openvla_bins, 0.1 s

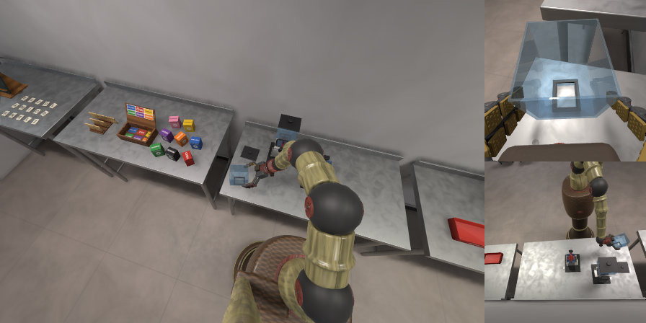R 15 100 1179, -71 32 63, 3 -87 49, 128. Base. Camera 1925, 0 -49 -87

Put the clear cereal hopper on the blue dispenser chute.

128 128 128 128 128 128 190 128 128 128
